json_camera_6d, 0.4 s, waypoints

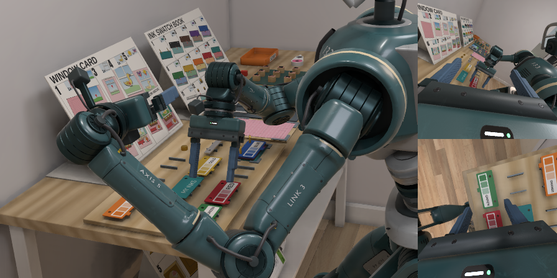R 6 75 1302, -12 99 -3, -93 -10 36, 72. L -116 -64 1082, 31 -30 90, 89 -24 -39, 110. Base. Camera 652, -5 -93 -37
{"right": {"position": [0.006, 0.075, 1.302], "rotation": [-0.357, -0.070, -0.932, -0.927, -0.097, 0.362], "gripper": 0.072}, "left": {"position": [-0.116, -0.064, 1.082], "rotation": [-0.336, -0.922, -0.190, 0.889, -0.244, -0.388], "gripper": 0.110}, "base": [0.000, 0.000, 0.000]}

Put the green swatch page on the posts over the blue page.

{"right": {"position": [-0.012, 0.120, 1.260], "rotation": [-0.352, -0.073, -0.933, -0.927, -0.109, 0.358], "gripper": 0.072}, "left": {"position": [-0.116, -0.063, 1.082], "rotation": [-0.336, -0.922, -0.191, 0.889, -0.244, -0.388], "gripper": 0.110}, "base": [0.000, 0.000, 0.000]}
